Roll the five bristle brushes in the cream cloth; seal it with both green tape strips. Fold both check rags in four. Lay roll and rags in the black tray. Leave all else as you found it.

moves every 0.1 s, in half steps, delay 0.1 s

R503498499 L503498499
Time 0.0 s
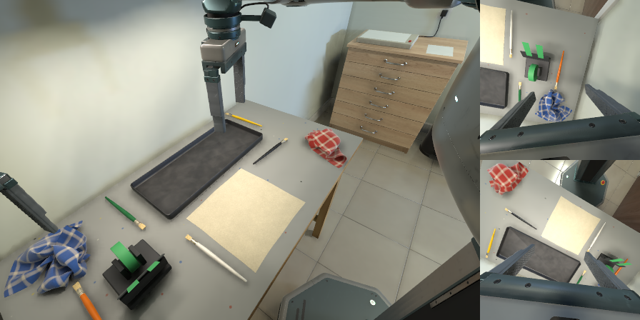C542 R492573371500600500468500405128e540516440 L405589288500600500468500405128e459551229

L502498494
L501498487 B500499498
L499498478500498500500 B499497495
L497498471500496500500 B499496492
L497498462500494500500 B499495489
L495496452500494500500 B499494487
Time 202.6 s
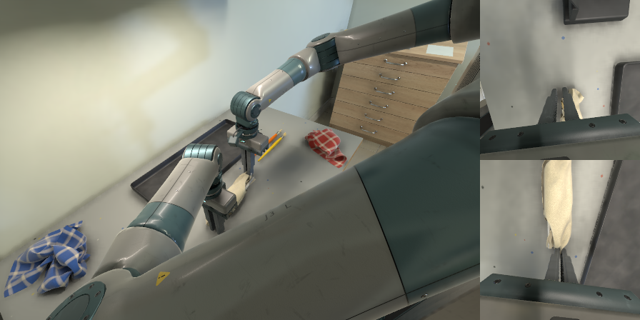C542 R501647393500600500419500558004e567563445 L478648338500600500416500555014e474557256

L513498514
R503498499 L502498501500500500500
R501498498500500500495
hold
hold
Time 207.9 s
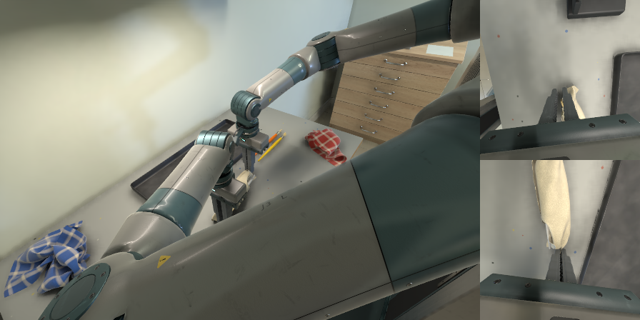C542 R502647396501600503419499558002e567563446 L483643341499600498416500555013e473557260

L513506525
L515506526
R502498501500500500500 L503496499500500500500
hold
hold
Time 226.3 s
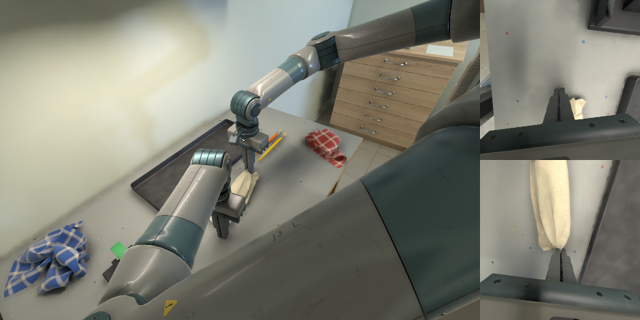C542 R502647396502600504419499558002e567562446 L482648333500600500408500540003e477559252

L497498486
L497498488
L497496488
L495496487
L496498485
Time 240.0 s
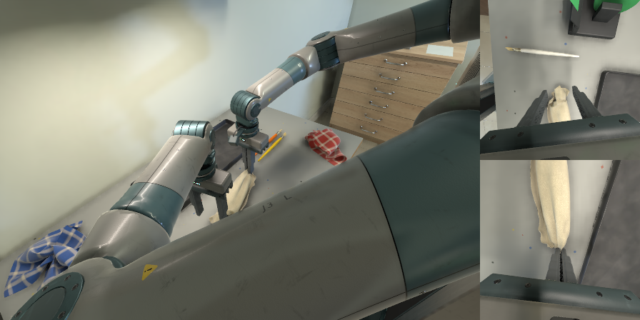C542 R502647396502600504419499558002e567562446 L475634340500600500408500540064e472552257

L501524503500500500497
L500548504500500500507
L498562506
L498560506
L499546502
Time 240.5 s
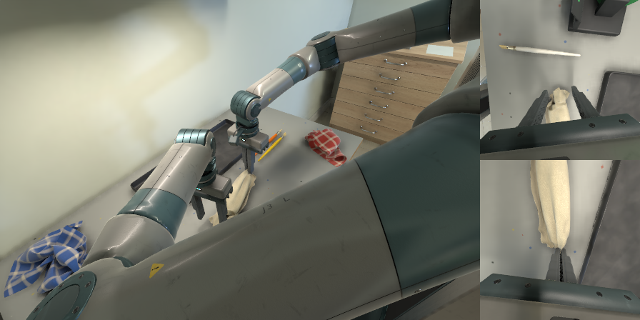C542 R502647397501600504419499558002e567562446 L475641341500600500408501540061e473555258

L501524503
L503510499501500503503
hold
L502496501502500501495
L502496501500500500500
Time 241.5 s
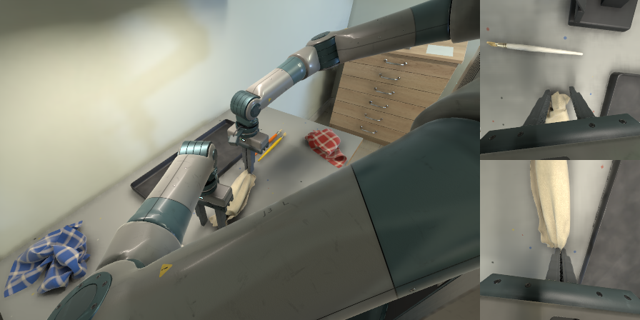C542 R502647397502600504419499558002e567562446 L474648341500600500408500540049e474558259

hold
L504498502500500500490
hold
L502496501500500500497
hold
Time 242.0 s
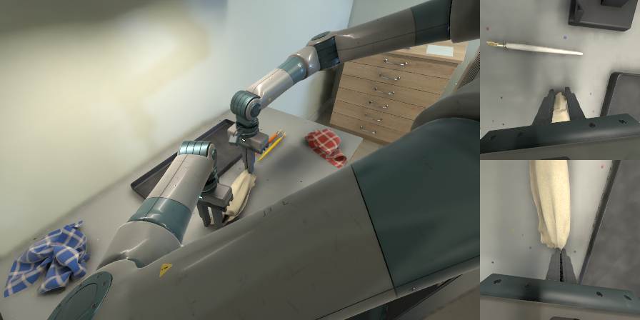C542 R502647396502600504419499558002e567562446 L474648341500600500408500540028e474558259

L503496499499500502490
L503498499
hold
L502498501500500500500
L502498501500500500493
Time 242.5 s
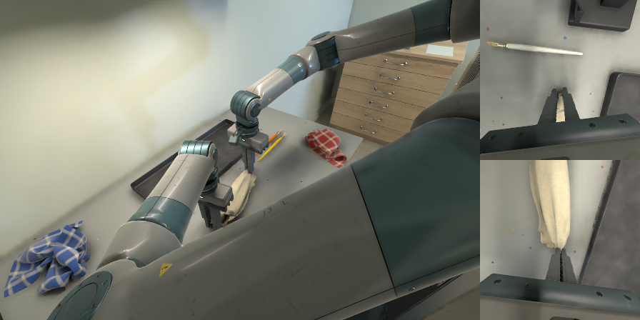C542 R502647396502600504419499558002e567562446 L474648341500600500408500540015e474558259

hold
hold
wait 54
R502498501500500500514
R504498502500500500505
R504494502
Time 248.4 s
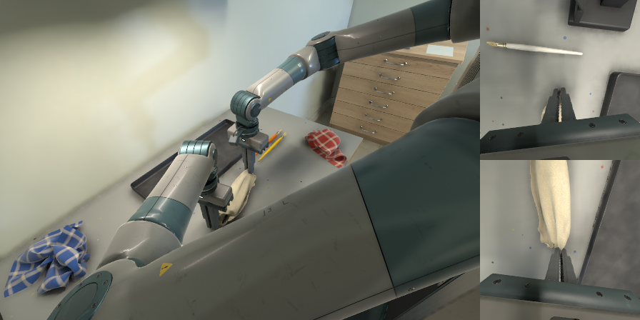C542 R502647397502600504419499558015e567562446 L474648341500600500408500540006e474558259

R507484505500500500509
R508478506500500500515
R508474508
R507480505
hold
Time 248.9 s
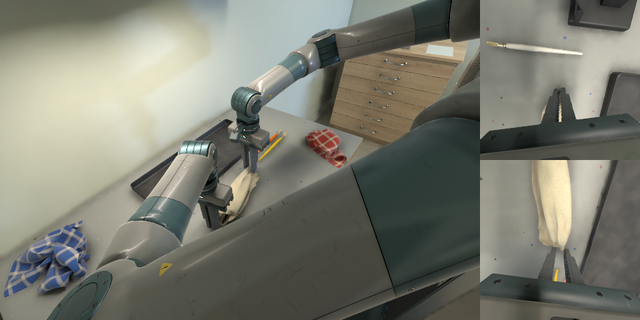C542 R503645398502600504419499558020e567561447 L474648341500600500408500540006e474558259

hold
R503496499
hold
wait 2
R504492502499496502505
R506484502497492501518
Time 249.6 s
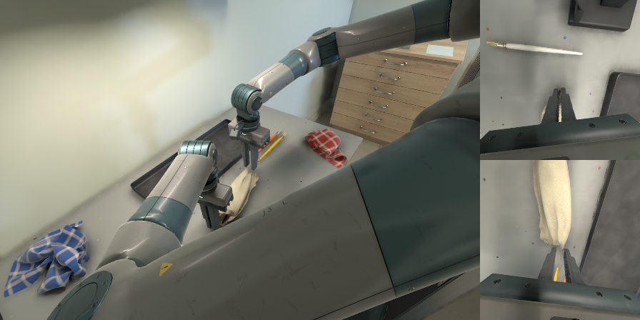C542 R503643398502600504419499558020e567560448 L474648341500600500408500540006e474558259

R507470503497484503500
R509462504495480502506
R508462506495480502500
R507472503496486500500
R506484501497492501500
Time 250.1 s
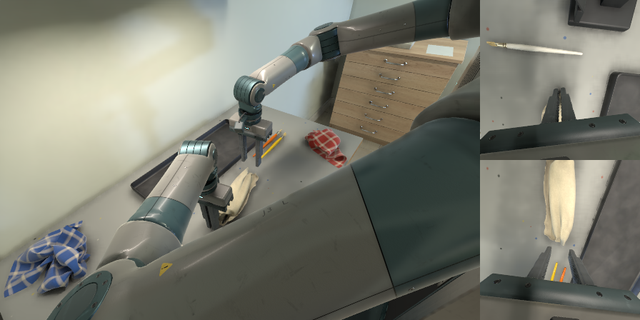C542 R504637399500600501413499549044e569557451 L474648341500600500408500540006e474558259

hold
hold
hold
R503498497500496500503
R506498492500490500493
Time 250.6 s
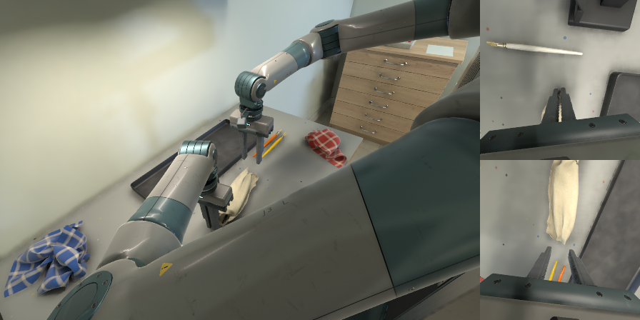C542 R504636399500600500411500546045e570556453 L474648341500600500408500540006e474558259

R507498483500478500500
R510496476500470500495
R511498470500464500500
R512498466500462500496
R513500464500460500500
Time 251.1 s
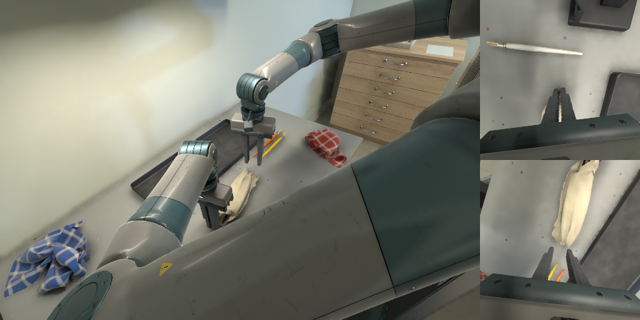C542 R506636394500600500404500529029e568555451 L474648341500600500408500540006e474558259

R513502464500460500496
R512508466500458500500
R512516468500460500500
R509534473500466500500
R509552480500474500500
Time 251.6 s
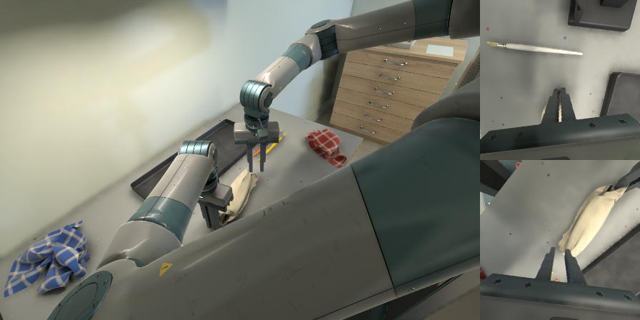C542 R508638387500600500400500498025e566555448 L474648341500600500408500540006e474558259

R506554487500484500500
R504540495500492500503
R503522497
R503508499499500502497
hold
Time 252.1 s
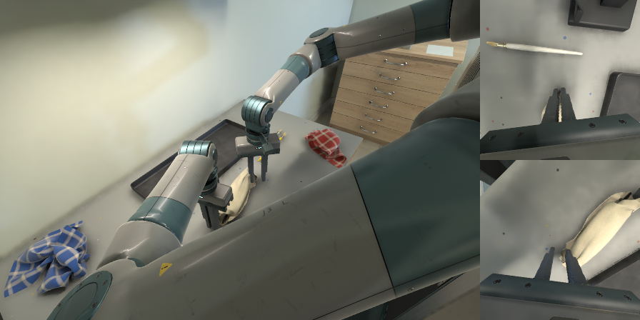C542 R509647385500600500401500489027e565560445 L474648341500600500408500540006e474558259

hold
hold
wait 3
R500498500500500500495
R497498501500500500490
R496498500
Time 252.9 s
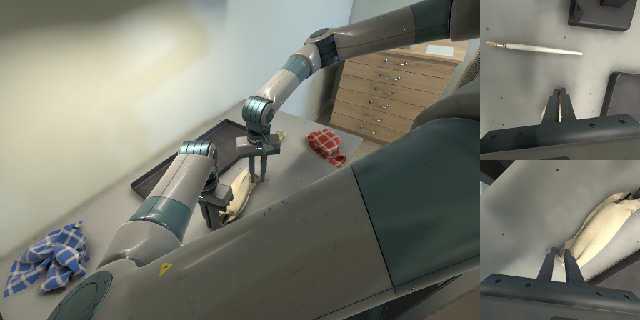C542 R509647385500600500401500489019e565560445 L474648341500600500408500540006e474558259

R496498500500500500494
R496498500
R496498500500500500497
R494498499
R496498498500500500506
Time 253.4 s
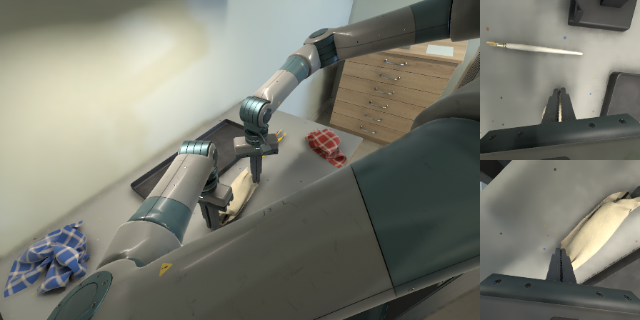C542 R507647385500600500401500489002e565560444 L474648341500600500408500540006e474558259

R498498499
hold
R502498501500500500497
hold
R502498501500500500506
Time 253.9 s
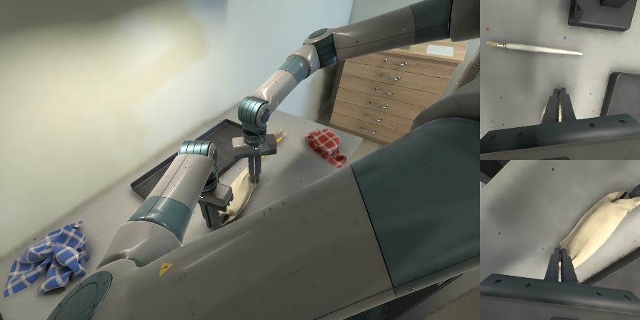C542 R506647384500600500401500489001e564560444 L474648341500600500408500540006e474558259

hold
hold
hold
R502498501499500502497
hold
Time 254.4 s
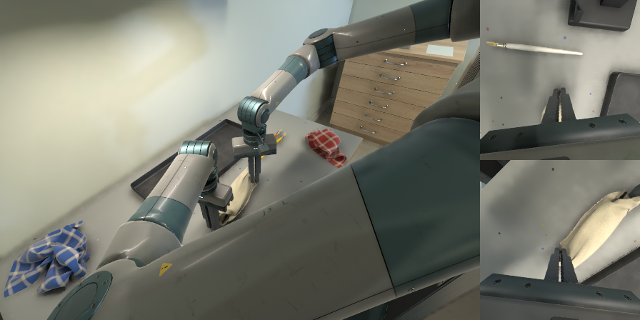C542 R506647384500600500401500489003e564560444 L474648341500600500408500540006e474558259

R502498501500500500504
hold
R503498499500500500495
hold
hold
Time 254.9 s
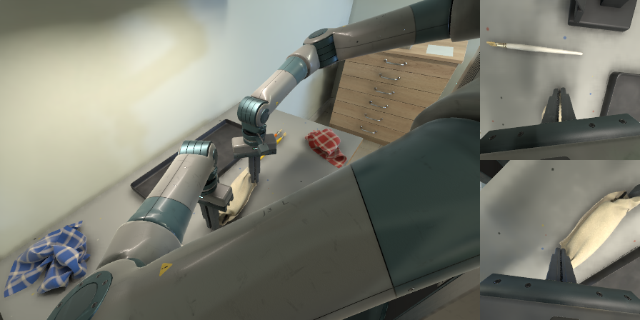C542 R506647384500600500401500489002e564560444 L474648341500600500408500540006e474558259

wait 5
R501490503
R500482504500502500500
R499468508502504501500
R500458511500506500500
R499448513500508500500
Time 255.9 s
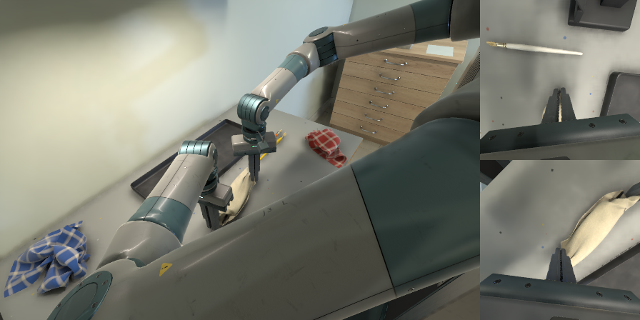C542 R506645385500600500401500490002e564558445 L474648341500600500408500540006e474558259

R498448514500508500500
R498456510500506500500
R499470506500504500500
R501484503
R501492503
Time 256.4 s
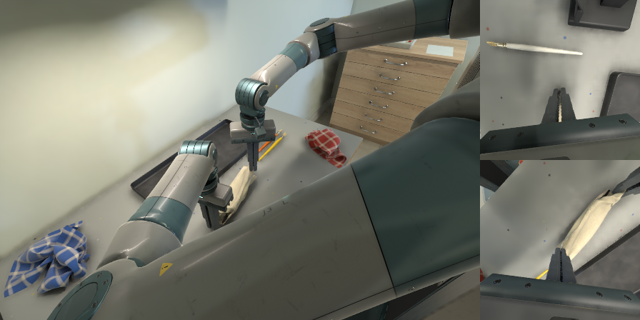C542 R505635387500600500400500495002e564553447 L474648341500600500408500540006e474558259

hold
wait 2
R498492504500504500500
R492488508500510500500
R482480516500518500500
R473476523500524500500
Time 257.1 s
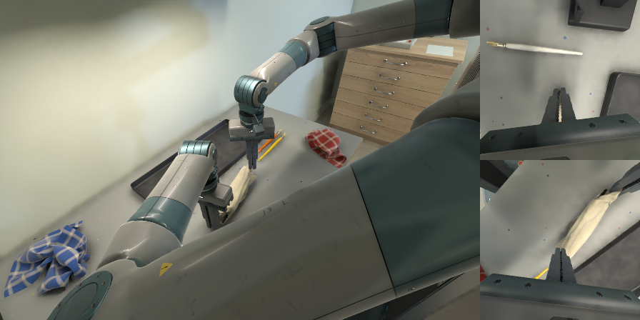C542 R504634388500600500400500497002e564552448 L474648341500600500408500540006e474558259

R463476530500530500500
R457482534500532500500
R455490535501532503500
R458496532501530503500
R467502525501524503500
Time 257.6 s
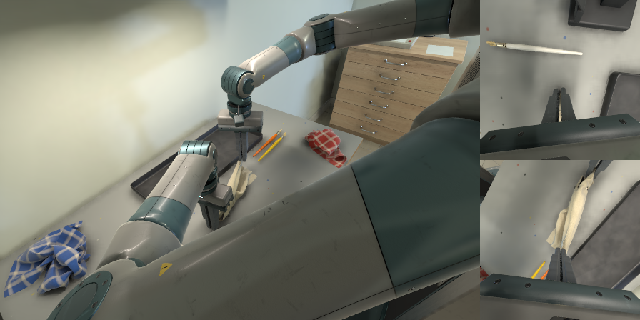C542 R496630394501600500402501518002e562550446 L474648341500600500408500540006e474558259

R477502518502518501500
R489502510
hold
hold
hold
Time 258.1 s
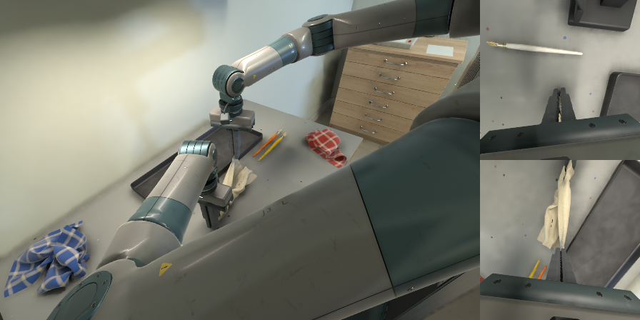C542 R490631398500600501405500530002e561550444 L474648341500600500408500540006e474558259

hold
L503498499500500500503
hold
L502494496500500500517
L501488494
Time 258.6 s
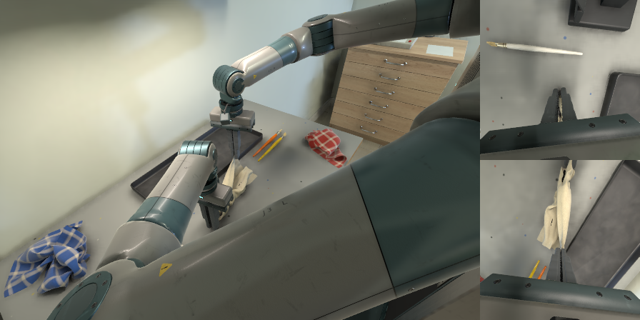C542 R490631398500600501405500530002e561550445 L474648341500600500408500540008e474558259

L496484489500500500505
L495480487
L495482487
hold
hold
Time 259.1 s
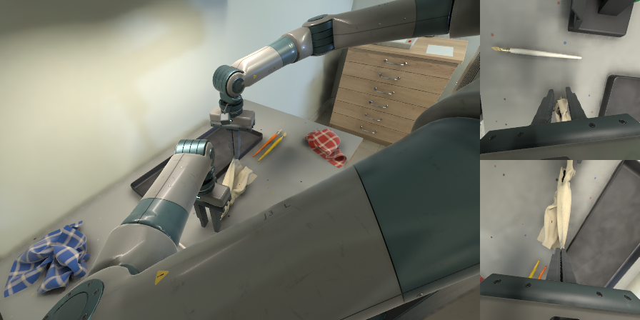C542 R490631398500600501405500530002e561550445 L473645339500600500408500540030e474556257

hold
hold
L502490494500502500503
L499482487500502500512
L495466476500504500500
L494458469500504500504
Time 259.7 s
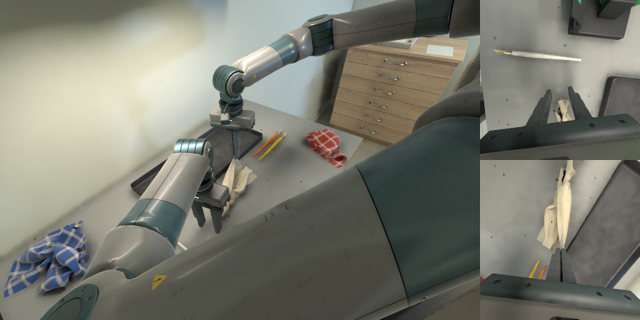C542 R490631398500600501405500530002e561550445 L473643337500600500409500541042e474555255

L494458469500504500500
L499468478500504500500
L498480488
L502490496
hold
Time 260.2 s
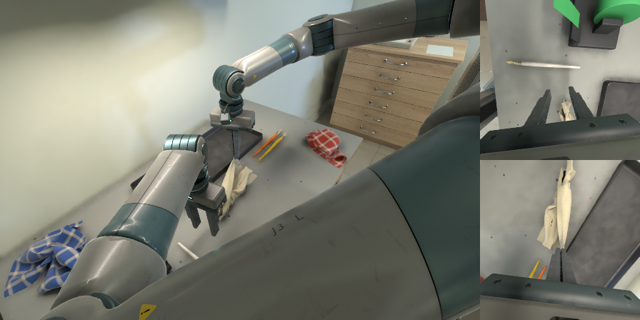C542 R490631398500600501405500530002e561550445 L472636332500600500410500543046e474550249

hold
hold
R499500502500502500500 L504498506
R494502504500504500500 L505500513500500500505
R485508504498508499500 L510506528
R477514508499512502500 L512512538
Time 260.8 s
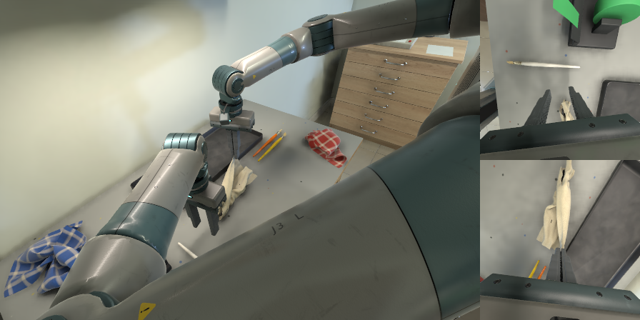C542 R490631398500600501405500531002e560550444 L472636333500600500410500543051e474551250

R472520510499516502500 L514522543
R469524511499518502500 L513530540
R473526508500516500500 L513538532
R476524505502516501500 L509540524502500501503
R484518506501512503500 L505536513
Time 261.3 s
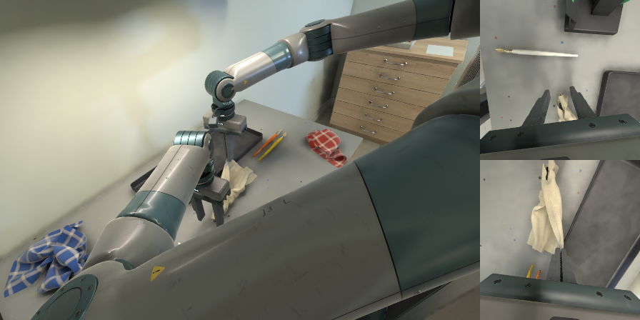C542 R484636400501600499409501541002e558553439 L474642341500600500410500543051e473556258

R490510502501508503500 L505526509499500502495e500510515
R497504503 L503512503499500502500
hold
L503498499
hold
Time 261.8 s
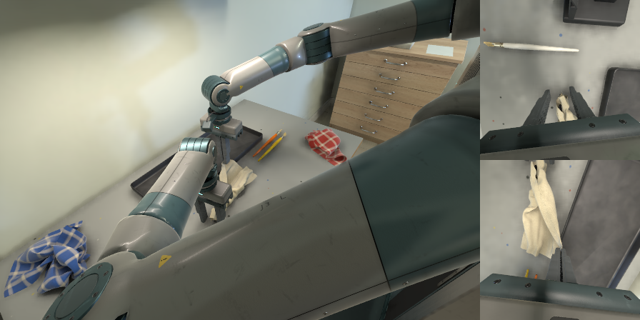C542 R481638400500600500411500546002e557554437 L474647343500600500410500543049e473558261

hold
L502498501
hold
hold
R504498502500500500514 L502498501500500500476
R504498502500500500508
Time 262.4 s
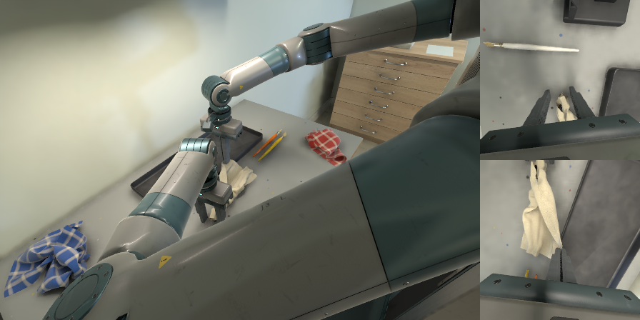C542 R481638400500600500411500546007e557554437 L474647343500600500410500543048e473558261

hold
hold
R503498499
hold
R503498499500500500511 L503498499500500500475
hold
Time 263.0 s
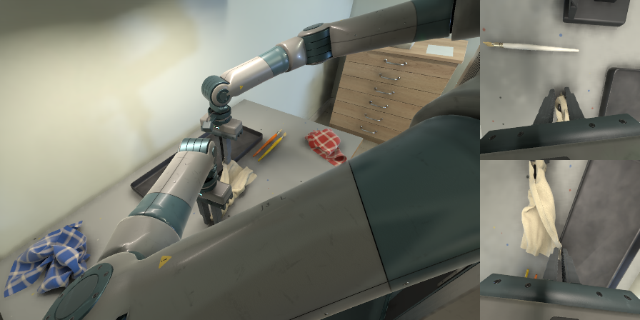C542 R481638400500600500411500546009e557554437 L474647343500600500410500543025e473558261

hold
hold
hold
hold
hold
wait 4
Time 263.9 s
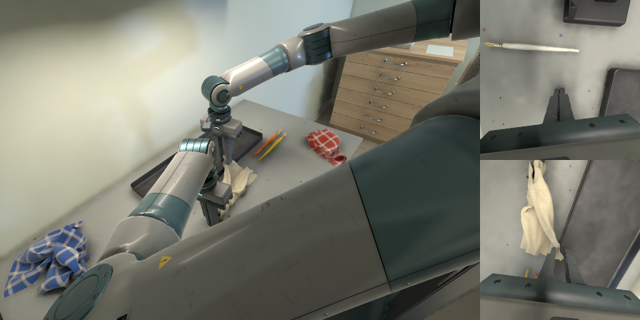C542 R481639400500600500411500546020e557554436 L474647343500600500410500543003e473558261

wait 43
R506486502
R510472507500500500503
R526452511 L504496502
R547442512500500500503
R573450507
R592470503
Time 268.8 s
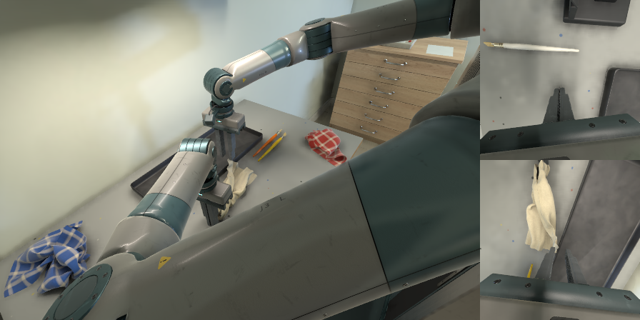C542 R484632402500600500411500546026e559551442 L474647343500600500410500543003e473558261

R602496496
R598512490498500499504
R579518488
R556516491
R530508496
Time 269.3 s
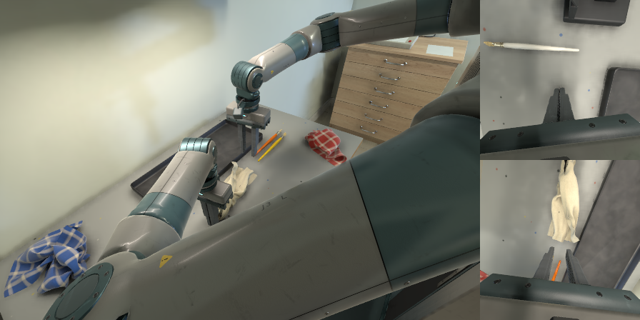C542 R503630401499600500411499546030e570552454 L474647343500600500410500543003e473558261

hold
hold
hold
R501504492500502500494
R502512481500506500480
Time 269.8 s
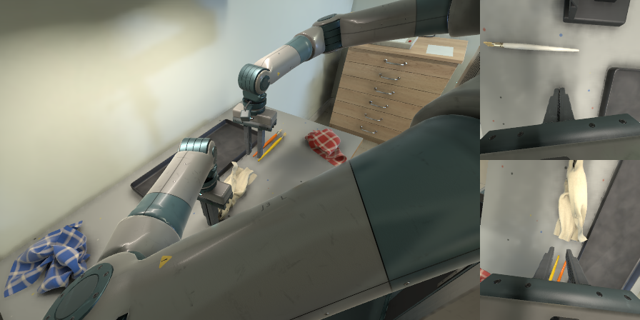C542 R507632401500600500411500546030e571553456 L474647343500600500410500543003e473558261

R501528463500510500500
R500542450500512500490
R500554445500514500500
R497558451500516500500
R500550465500514500500
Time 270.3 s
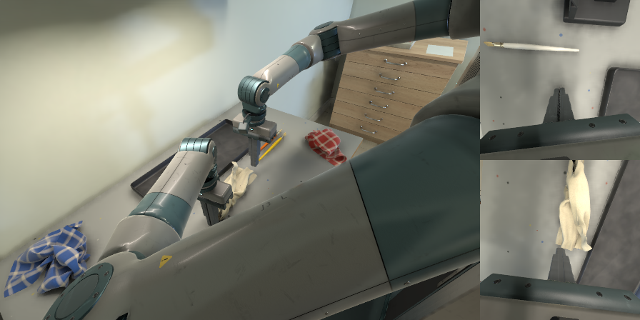C542 R507638393500600500415500552000e569558450 L474647343500600500410500543003e473558261

R500538480500510500500
R504520491
hold
hold
R502498501
